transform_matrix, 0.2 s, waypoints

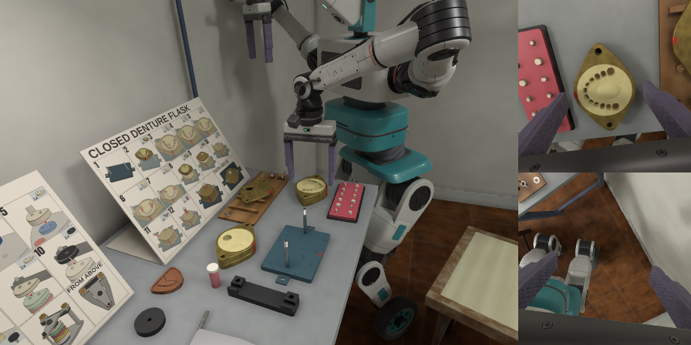R 310 -230 336, 0 0 -100, 0 -100 0, 128. L 364 171 53, 0 0 -100, 66 -75 0, 104. Base. Camera 786 852 497, -32 -83 -46, -91 41 -9
right matrix: 1.000 0.000 0.000 0.310 0.000 -1.000 0.000 -0.230 0.000 0.000 -1.000 0.336; gripper: 0.128
left matrix: 0.755 0.656 -0.001 0.364 0.656 -0.755 0.000 0.171 -0.001 -0.001 -1.000 0.053; gripper: 0.104
base: 0.000 0.000 0.000

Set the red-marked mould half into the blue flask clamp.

left matrix: 0.757 0.653 0.001 0.364 0.653 -0.757 0.002 0.171 0.002 -0.001 -1.000 0.026
